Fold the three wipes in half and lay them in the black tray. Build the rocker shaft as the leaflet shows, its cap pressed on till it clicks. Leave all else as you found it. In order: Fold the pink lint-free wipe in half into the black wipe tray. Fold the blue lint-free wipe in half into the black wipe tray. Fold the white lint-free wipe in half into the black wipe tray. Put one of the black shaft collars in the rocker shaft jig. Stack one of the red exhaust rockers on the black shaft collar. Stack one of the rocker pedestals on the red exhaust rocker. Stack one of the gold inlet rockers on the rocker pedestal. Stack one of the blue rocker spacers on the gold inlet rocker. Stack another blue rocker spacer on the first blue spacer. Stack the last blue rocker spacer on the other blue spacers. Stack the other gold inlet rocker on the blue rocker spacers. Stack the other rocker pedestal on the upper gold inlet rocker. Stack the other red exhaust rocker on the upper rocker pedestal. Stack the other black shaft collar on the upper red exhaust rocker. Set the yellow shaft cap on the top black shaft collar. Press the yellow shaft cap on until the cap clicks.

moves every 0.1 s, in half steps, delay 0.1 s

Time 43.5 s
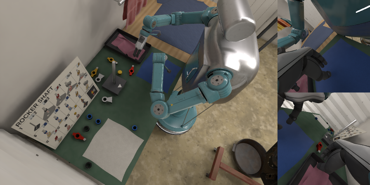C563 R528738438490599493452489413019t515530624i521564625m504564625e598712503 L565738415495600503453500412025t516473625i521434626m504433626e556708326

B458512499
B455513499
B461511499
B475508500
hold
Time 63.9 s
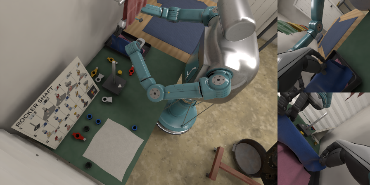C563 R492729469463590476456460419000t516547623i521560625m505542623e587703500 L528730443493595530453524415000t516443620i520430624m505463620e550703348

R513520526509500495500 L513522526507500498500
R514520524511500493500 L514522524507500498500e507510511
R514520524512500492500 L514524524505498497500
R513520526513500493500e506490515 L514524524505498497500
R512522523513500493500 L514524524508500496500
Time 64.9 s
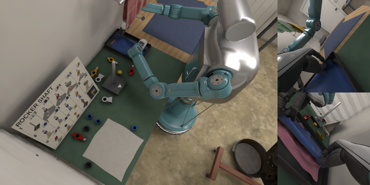C563 R498740482475597497453485413000t516547623i521560625m505542623e590700505 L535742456499591541456536418000t516443619i520430624m505463620e556711356

R507518511513500493500 L509522518504500498500
R505518509515500491500 L509522518504500498500
R504516508513500493500 L509520515505500497500
R502512507512500494500 L507516513
R502508504509500495500 L505512509503500500500
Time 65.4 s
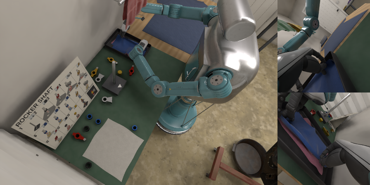C563 R500745485481598509452499412000t516547623i521560625m505542623e588699505 L537748460501589545457541420000t516443619i520430624m505463620e559714360

R502506501507500495500 L505510507503500500500
hold
R500502500
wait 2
Rt503527485 L500500500t502483490i500515496
Rt502517491i499486495m500500499 Lt501494496i500512497m499494502
Rt500498498i500496498m500512501 Lt500515503i500507500m499481505
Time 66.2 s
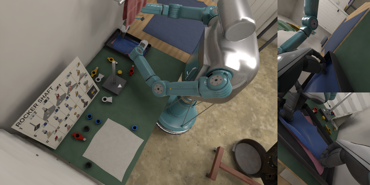C563 R500746486484598513452504412000t516547623i521560625m505542623e587698504 L538749462501589546457542420000t516443619i521430624m505463620e561715361

Rt499484501i500503500m500516502 Lt500525505i500502501m498477505
Rt499482502i500505501m500520504 Lt499530505m500476505
Rt498483502m499513502 Lt498522503m500485502
Rt499494501m499508501 Lt499515501
Rt500499500m499504500 Lt500513501
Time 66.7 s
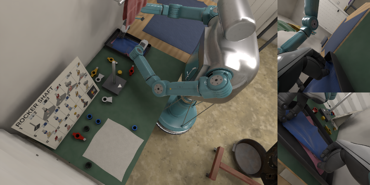C563 R500746486484598513452504412018t515530624i521564625m505561625e587698504 L538748462501589547457543421018t515466623i521433625m504435626e561715361

Rm500502500 Lt500512501
Rt500501500m500501500 Lt500512502
Ri500499500 Lt501512502
Lt501512502
Lt501512502
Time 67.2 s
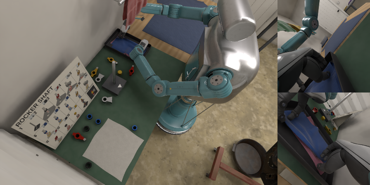C563 R500746486484598513452504412020t515529625i521565626m504564625e587698504 L538748462501588547457543421025t514472623i521432625m504432626e560714361

hold
Lt502512503
R500498500499500502500 L497508497
R500494500 L497504497497500500500
R499488502497500500500 L497498497496500502500t502512502
R497482500496500502500 L497490497494500501500
R500480500493504502500 L498482499493504502500t501508501
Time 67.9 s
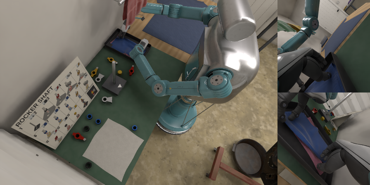C563 R501745486483598512452502412020t515529625i521564626m504564625e588698505 L538747462501589545456541420030t515477625i521432625m504432626e560714361

R503478500490506502500 L500474497492510501500t501503500
R508474499487510503500 L501466493490516502500t499493499
R514472496486514501500 L500464487489518501500t499491498
R519478495486518501500 L500470484487520500500t499492498
R524488496486520501500 L497480482487522500500e478456518
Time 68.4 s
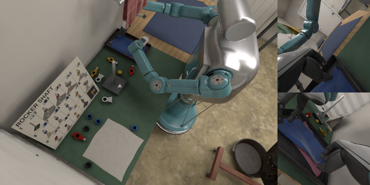C563 R502738485482598504446493416020t515529625i521564626m504565625e591699508 L538740460504592538448534422032t515479625i521432625m504432626e556707363

R532496498487520500500 L495488481487524500500t500498500e478452518
R541498500487522500500 L495492478489526501500e481452520
R553498502489524501500 L496496476490526500500e487454523
R559498504490524500500 L495496475490526500500e490456525
R563500505490522500500 L495496475490524500500e494460526
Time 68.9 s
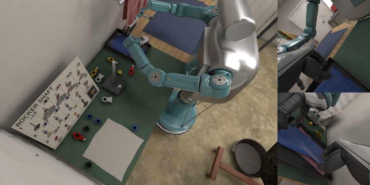C563 R511736484481598497431484430020t515529625i521564626m504565625e605703516 L537737454510596526432526432027t515474625i521432625m504432626e551696368

R559502507490518500500 L495498475490522500500e497464523
R550500505493514499500e557490528 L495500478492516501500e499472520
R537500505493510499500 L497500485494512501500e500482516
R520500501496506499500
L500500497
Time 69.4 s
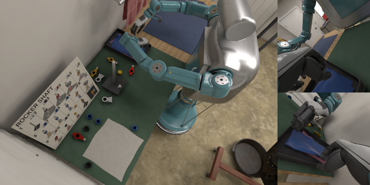C563 R525736486480598493421479443020t515529625i521564626m504565625e621703524 L536736448514598517421521443027t515474625i521432625m504432626e550688374

R500500500
hold
hold
B497502501
B488508503
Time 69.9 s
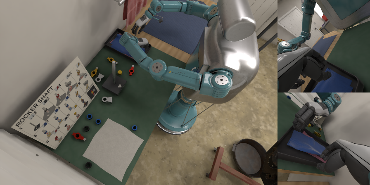C563 R526736486480598492420479444020t515529625i521564626m504565625e622703525 L536736447514598517420521443027t515474625i521432625m504432626e550688374

B475516506
B463524508
B455529510
B452531512
B453530512
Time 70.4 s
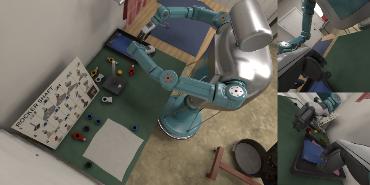C563 R539736468481598492422479441020t515529625i521564626m504565625e631703512 L550736430514598517422521441027t515474625i521432625m504432626e563688359

B458528510
B467522508
B478515505
B491506503
B501505504
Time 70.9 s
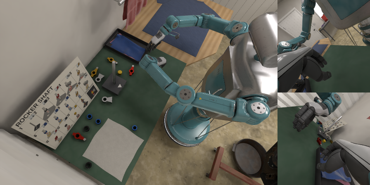C563 R552736448481598491424479439020t515529625i521564626m504565625e645703494 L565736411513598518424521439027t515474625i521432625m504432626e582688339

B509511510
B514522518
L497500495500500500500 B519532526
B523541532
L498500499 B526547537
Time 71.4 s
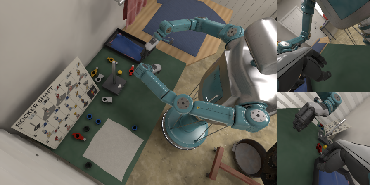C563 R539736431481598490428479434020t515529625i521564626m504565625e632703484 L554736395512598518428521434027t515474625i521432625m504432626e578688326

B529552542
B531556545
B531558546
B531557546
B530555544
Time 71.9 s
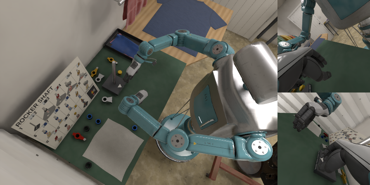C563 R511737380483598487439479423020t515529625i521564626m504565625e596703449 L531736346509598520440521423027t515474625i521432625m504432626e567687284

B529551541
B526546537
B522539532
B518531526
B513522519
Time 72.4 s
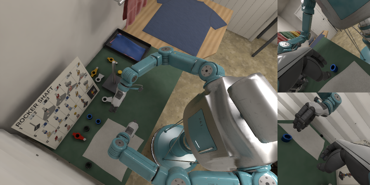C563 R495736333485598485451480415020t515529625i521564626m504565625e567703411 L519736302506598521451521415027t515474625i521432625m504432626e563687244

B507513511
hold
hold
hold
hold
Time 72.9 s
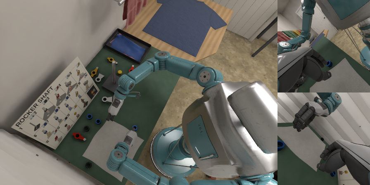C563 R493736324486598484453479414020t515529625i521564626m504565625e561703401 L518736295505598521454521414027t515474625i521432625m504432626e563687234

hold
hold
hold
R491502482501500498500t500496500i500504500m500504500 L497502487499500502500t500504500i500496500m500496500
R481506464504500498500t500490500i500510500m500509500 L496506473496500502500t500510500i500490500m500490500
R473508445508500496500t500486500i500515500m500514500 L494510459492500504500t500512500i500488500m500488500
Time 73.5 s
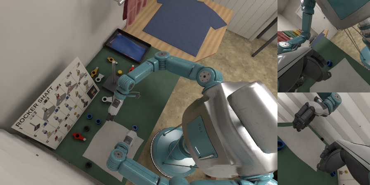C563 R492737323486598484453480414022t515529625i521565626m504566625e560703400 L518736294505598521453520414029t515475625i521431625m504431626e563687234

R469510436509500495500t500488500i500512500m500512500 L495512452491500505500
R468512435509500495500m500507500 L493512451491500505500e501494467
R468514438509500495500 L494512454491500505500
R471514443510500498500 L494512459491500505500
R475514449510500498500 L495514465491500505500
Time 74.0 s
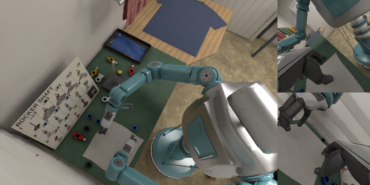C563 R484740308491599492453489413051t515514625i521580626m504580625e549706383 L516739282501599513453512413052t515487625i521420625m504419626e564687226

R480514458509500495500 L497516472491500505500
R482514465509500495500 L498516477491500505500
R486516476508500496500 L498516483492500504500
R490516484507500498500 L499516492492500504500
R495516491 L498518496
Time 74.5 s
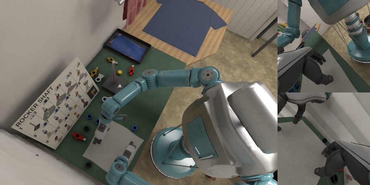C563 R479744297495600501453498412052t515514625i521580626m504580625e542704368 L515743274496600505453503412052t515487625i521420625m504419626e564687222

R495516493 L500518497
R497520495 L501518498
R497520497 L500520500
R498520499 L500520500
R498518499 L498516499
